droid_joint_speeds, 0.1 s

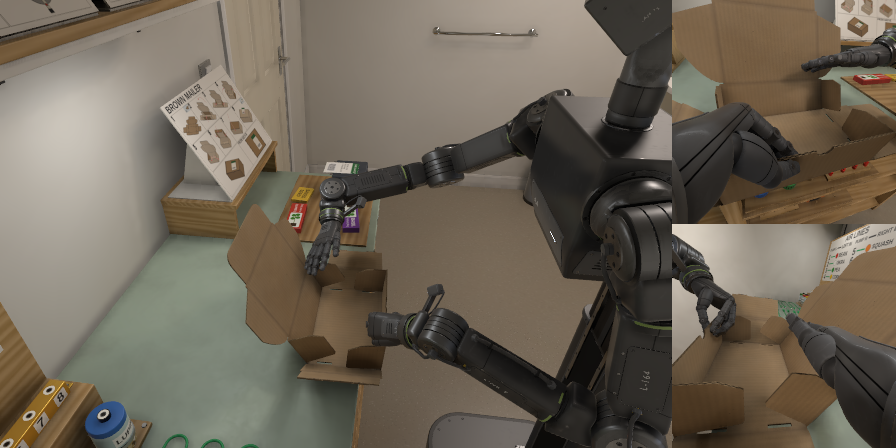R joints 42 32 -47 63 114 -74 -54, 505 -117 927, -41 47 -78, 42 86 30, 25, tips 46 87 63, 23 121 81, 3 129 85, -15 121 82, -34 103 71. L joints -14 13 -17 123 28 -54 36, 396 33 917, 2 -71 -70, -100 -3 1, 0, tips 13 -29 104, 18 -39 104, 4 -42 104, -10 -42 101, -22 -42 92. Torso joints 820. Base. Camera 405 683 1599, 11 -82 -56, -99 -13 -1

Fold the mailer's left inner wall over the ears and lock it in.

[-0.03, 0.02, 0.00, 0.07, 0.00, 0.03, 0.03, 0.70, 0.000, 0.000, 0.000, 0.000, 0.000, 0.000, 0.000, 0.000, 0.000, 0.000, 0.000, 0.000, 0.000, 0.000, 0.000, 0.00, 0.00, 0.00, 0.00, 0.00, 0.00, 0.00, 0.99, 0.000, 0.000, 0.000, 0.000, 0.000, 0.000, 0.000, 0.000, 0.000, 0.000, 0.000, 0.000, 0.000, 0.000, 0.000, 0.000, 0.000, 0.000, 0.00]
